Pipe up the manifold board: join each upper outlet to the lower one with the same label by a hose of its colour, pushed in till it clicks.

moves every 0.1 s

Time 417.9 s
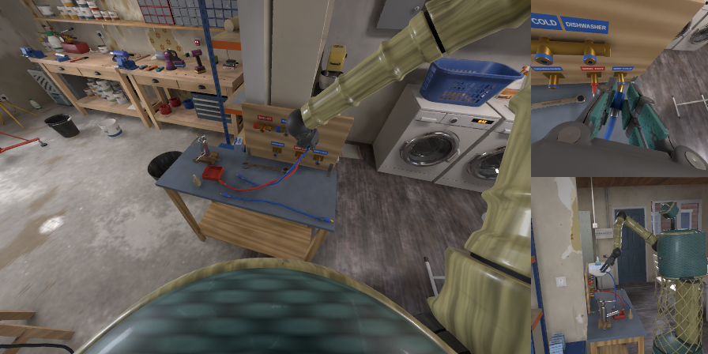C549 R545621403537575555583500444019e593492323 E500549

R478486517500482501500
R483497520500483500500e508505502
R490511523500485500500
R497522524500487501500
R501522519500492501500
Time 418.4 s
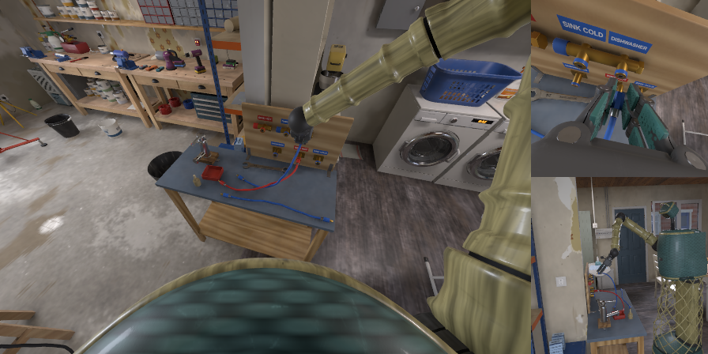C549 R539625414520575563595500469019e596495325 E500549

R503517512500496500500
R501508505
hold
R500500500
hold
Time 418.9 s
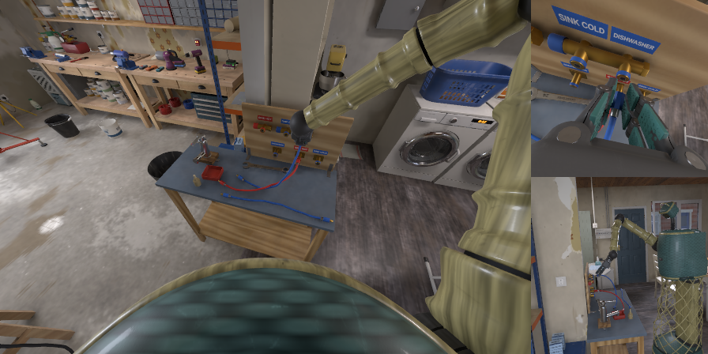C549 R539628416519575563596500472019e596499328 E500549

hold
hold
R501501504500499500500
R503502509e505506502
R503502509
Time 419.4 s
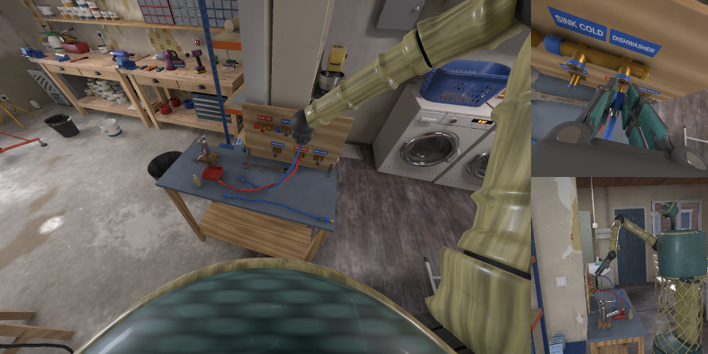C549 R540629419518575563596500472019e597500329 E500549

R502501506
R501499504500499500500
R500499505
R501499506
R502500507501500500500
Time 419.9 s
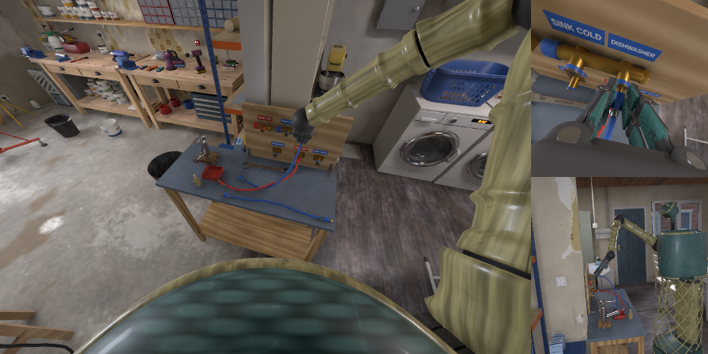C549 R541629421518576563596500473019e597501329 E500549

R503500509
R503500511503500499500
R503500511
R503500511
R504500513503500499500
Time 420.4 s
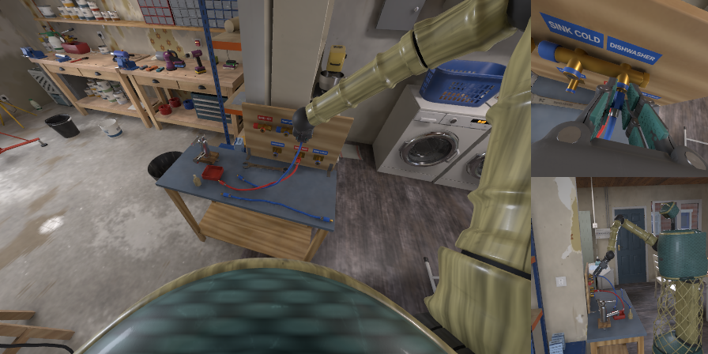C549 R541629424518576563596500473019e596501331 E500549

R504500514
R505501515504500499500
R505501516
R505501517
R505501518505501499500
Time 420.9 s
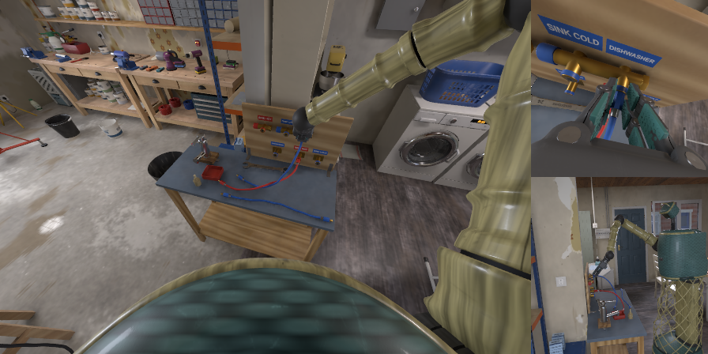C549 R542629425518575563596500473019e596501331 E500549

R505501516
hold
hold
R504501515
R502500508502500500500e506504501
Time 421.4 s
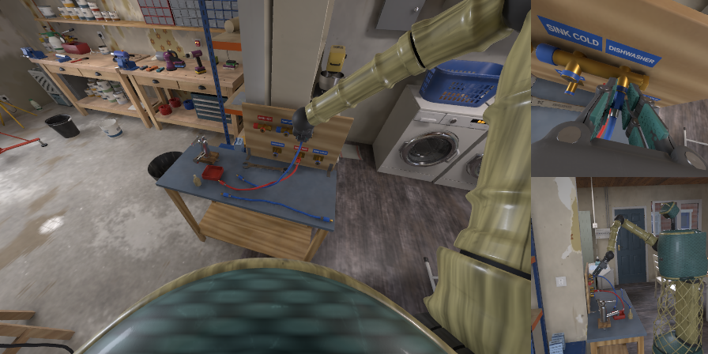C549 R542629425518575564596500473019e595501331 E500549

R500499500500500501500
R500499498
hold
hold
R499499499500500500520
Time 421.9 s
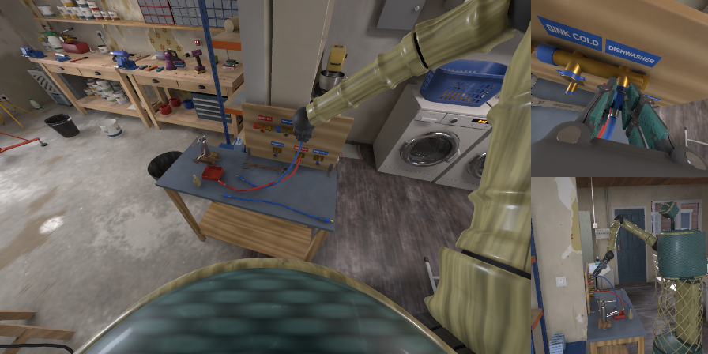C549 R542629424518575563596500473019e597502330 E500549

hold
hold
hold
R498496497500498500512
R496490492500496500500
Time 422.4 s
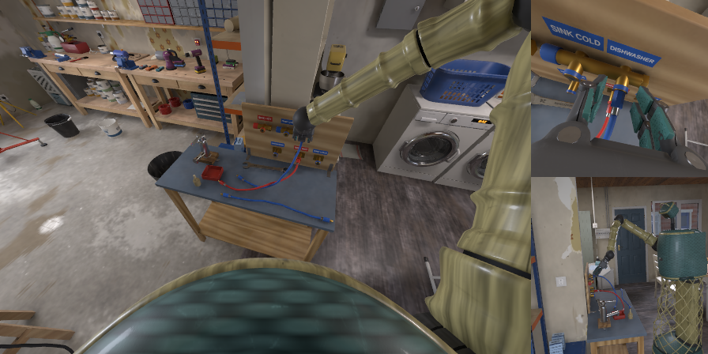C549 R541628422516575564597501475052e597501329 E500549

R491484484500493500509
R482480477501488500500e509485483
R472482474501485500500e508487485
R464489473500484500500e503491490
R458499475500483500500e498498499
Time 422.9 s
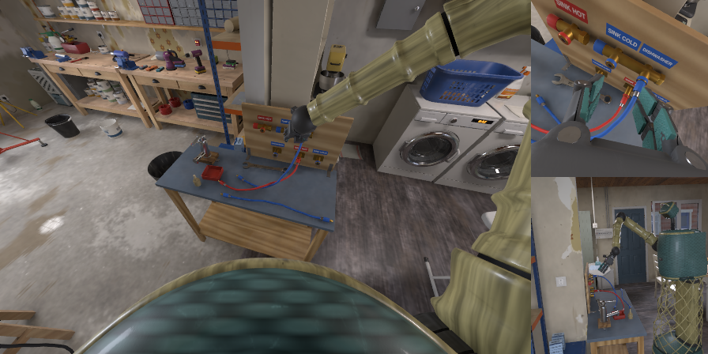C549 R527620410500574567600500500060e600494322 E500549

R455508479500482500500e495505507
R455516485500482500500e493513515
R457524490500482500500e493521521
R458530495501482500500
R460534498501483501500
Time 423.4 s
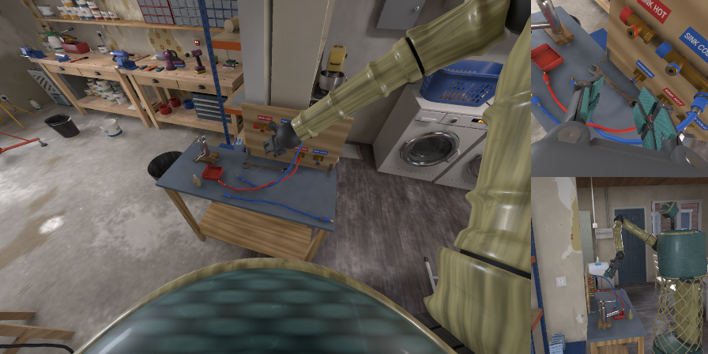C549 R503631403478574564594500533060e595502331 E500549

R462537501500484501500
R463539503500484501500
R464539504500484501500
R465539504500484500500
R465539503501484500500e490544524
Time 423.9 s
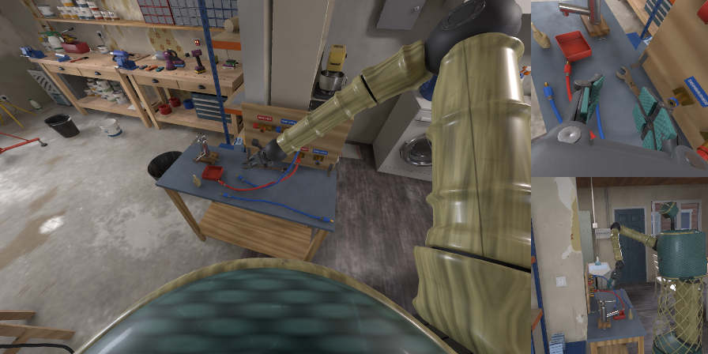C549 R483652404460574554580500559060e587521345 E500549

R464539503501485501500e501554523
R467539504500486501500e505560521
R471536504500487501500e503556517
R475529503501488501500e499544512
R481521502501491500500e497531508
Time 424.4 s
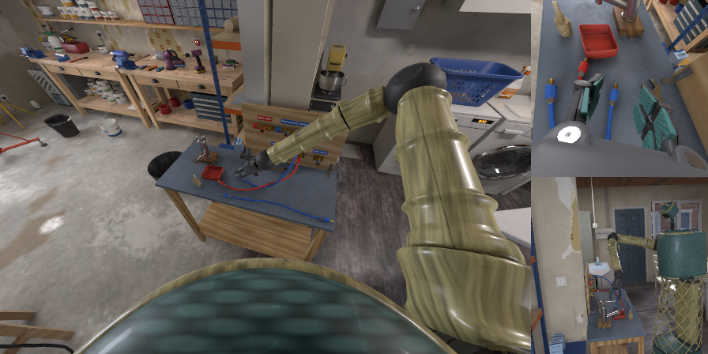C549 R467670405447573544564500577060e586547355 E500549

R488513501500495500500e498521505
R495505500e501510502
R500502500e503504500
Re501501500
hold
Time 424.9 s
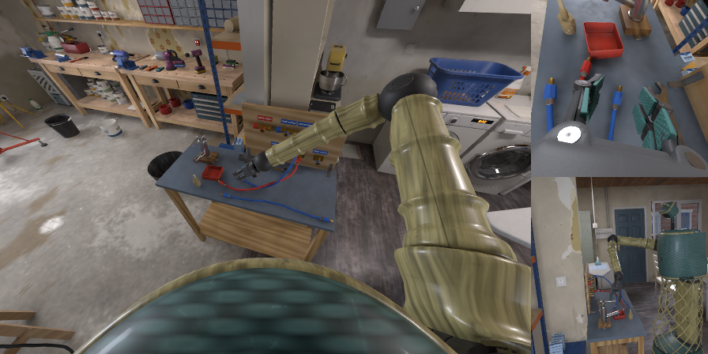C549 R465673406446573542561500579060e585553356 E500549

hold
R499505502500500500490
R497511505500501500476
R495516506500502500500
R494519505500502500491
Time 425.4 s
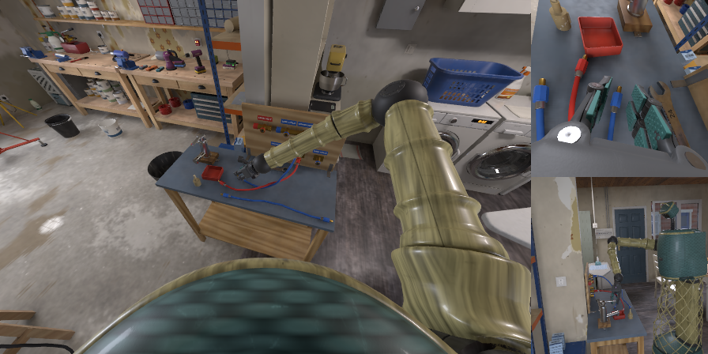C549 R463678408447573543563500578035e584557358 E500549

R495518505
R496516503
R498511502
R498507501500500500493
R499504500
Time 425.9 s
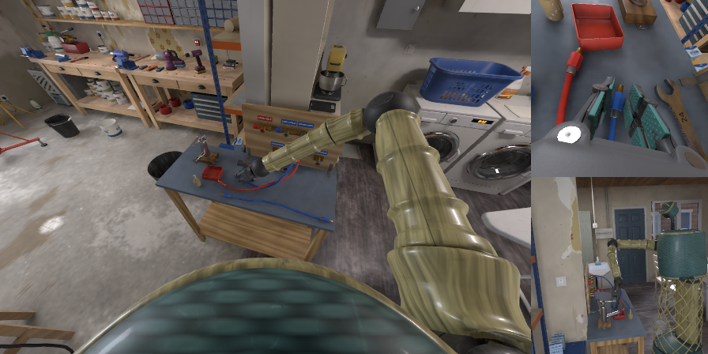C549 R462685409447573543563500577028e581564359 E500549

hold
R500500500
R500500500500500500472
hold
hold
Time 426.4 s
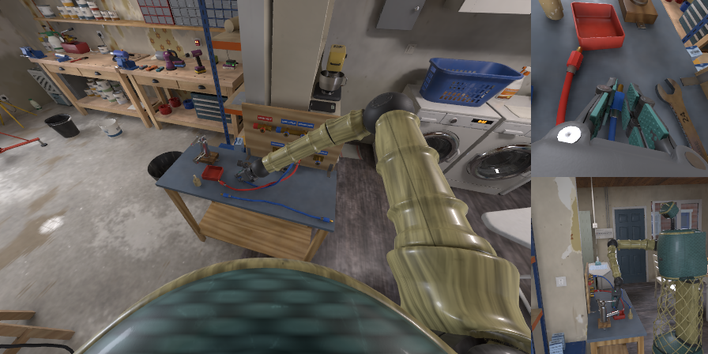C549 R462685409447573543563501577019e581565359 E500549

hold
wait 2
R501496501500503500500
R502490501500507500500
R503484501500511500500
R504481501500514500500
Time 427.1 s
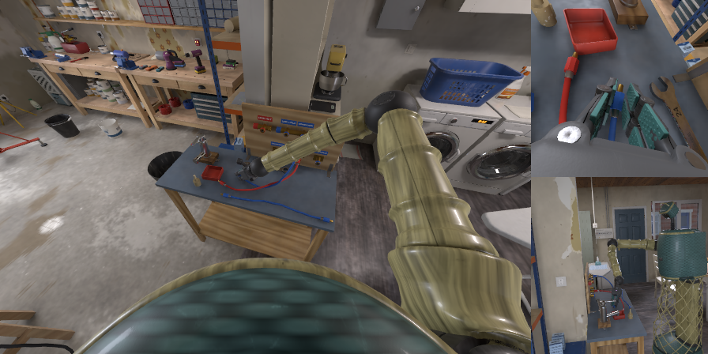C549 R463681410451573548571501571019e582563359 E500549

R506478502501517500500
R507477502500518500500
R510479502500519500500e499492499
R513481502500519499500e501494499
R518483503500519499500
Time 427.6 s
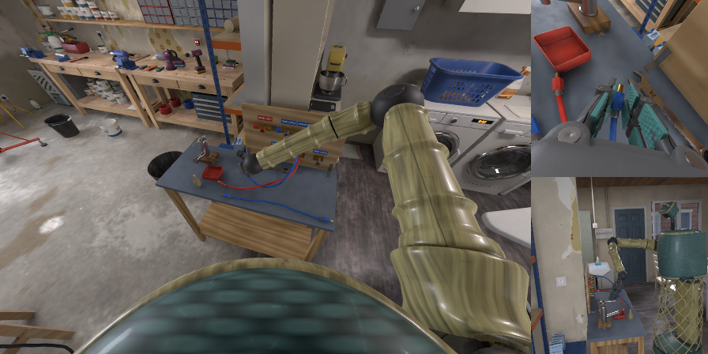C549 R468670411470573561590501543019e584559358 E500549

R523485503500518500500
R529488503500518500500
R533491503500519500500e510498497
R537493504500519499500e514500496
R539496505500519499500e514500496
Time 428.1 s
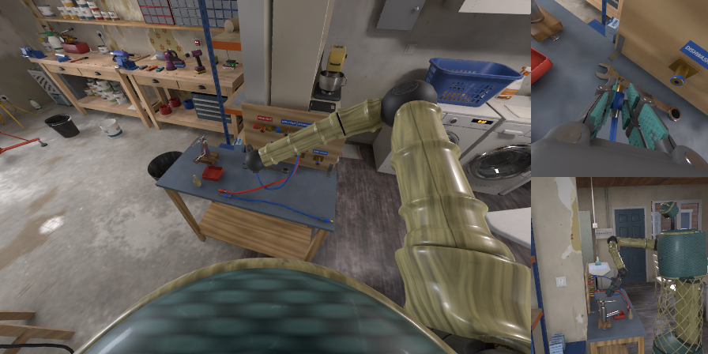C549 R485664413493573568600501510019e589556356 E500549

R540497508500518500500e512500496
R539499511500518500500e510501497
R535502517500517500500e508504498
R528504521500515499500e503506500
R518506520500510499500
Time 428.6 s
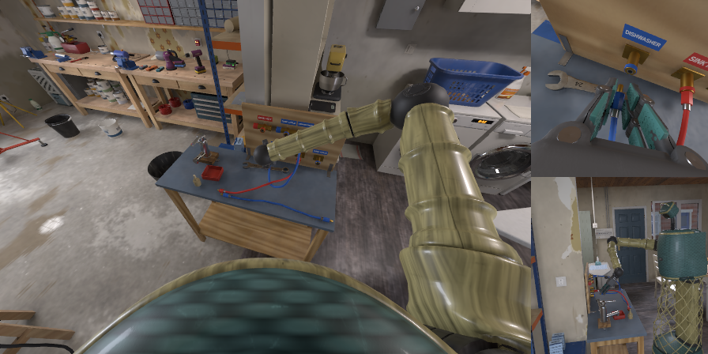C549 R504664421515573566597500477019e594558355 E500549

R509505516500505500500
R503503509500502500500
hold
hold
R501501506
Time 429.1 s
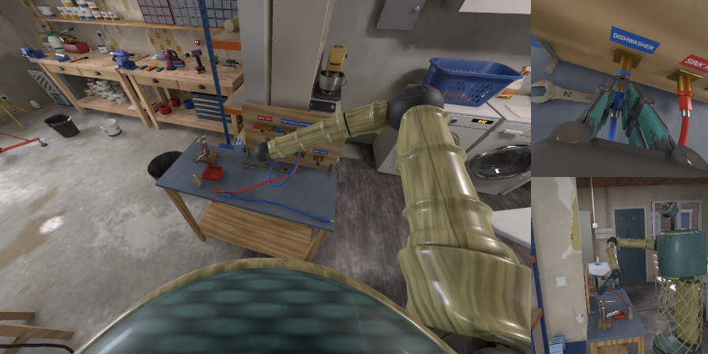C549 R507666425519573565596500473019e593559355 E500549

R503502511500501500500
R503502510
R502500506e502505500
R501499504e502504500
R501499505
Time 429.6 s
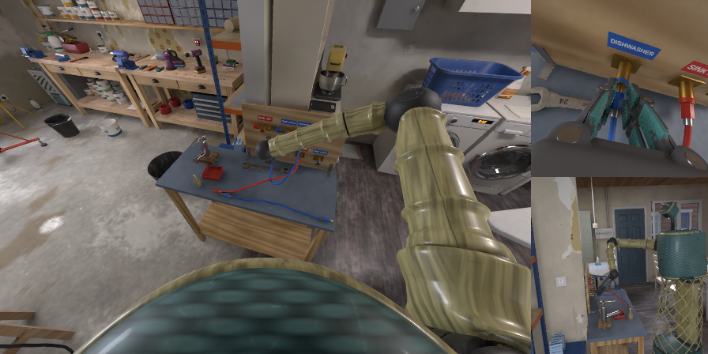C549 R508667430519573565596500472019e593560355 E500549

R501500506
R502499508
R503499510502500500500
R503499512503500500500
R503499510503500499500
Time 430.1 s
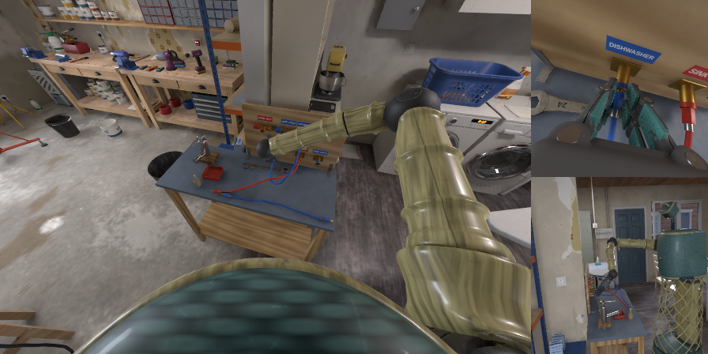C549 R508667432519574565596500472019e593560356 E500549

R503500512503500499500
R503500513504500499500
R504500515
R505500516
R505500517
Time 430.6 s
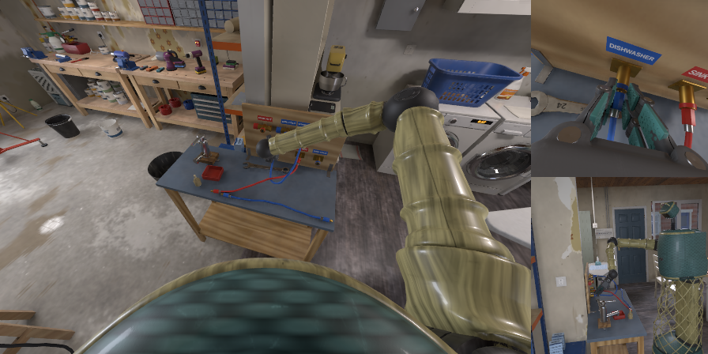C549 R509667433519574565596500472019e592560357 E500549

R505500518505500499500e502506500
R505500517e502506500
R505500516e501504500
R505500517e498503501
hold
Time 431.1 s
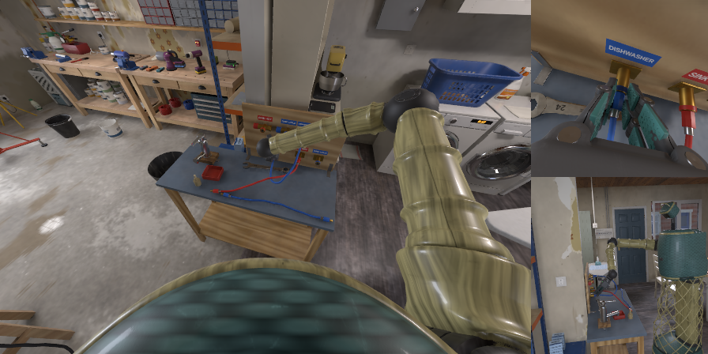C549 R509667434520574565596499472019e592561357 E500549

R505500516
R503500508503500500500
R500499501501500501500
R500499499
hold
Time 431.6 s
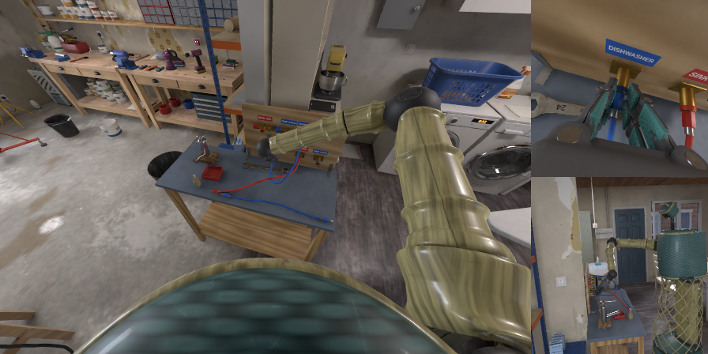C549 R509667433519574565596500472019e593560355 E500549

hold
R500499500500500500520
hold
hold
hold
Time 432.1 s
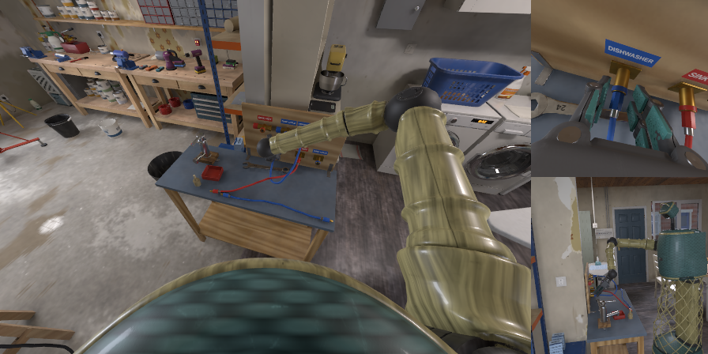C549 R509666433519574565596500472040e593560356 E500549

R498496496501501500514
R497489489501502500500e501495499
R495481480500505500509e499491499
R493476469499509500500e496486499
R491476459499512500500e492486500
